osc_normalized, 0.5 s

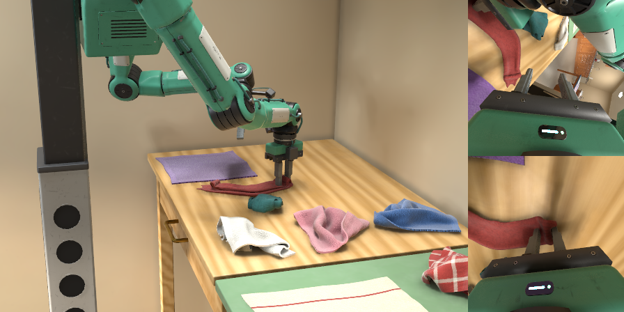R 519 105 156, -2 -1 -100, 93 36 -2, 24. L 385 129 323, -28 -77 -57, -34 -48 81, 55. Base. Camera -136 -1748 846, 25 92 -30, 97 -26 0

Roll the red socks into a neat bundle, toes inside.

[-0.001, -0.001, -0.001, 0.011, 0.005, 0.002, 0.65, 0.000, 0.000, 0.000, 0.000, 0.000, 0.000, -0.01, 0.000, 0.000, 0.000]
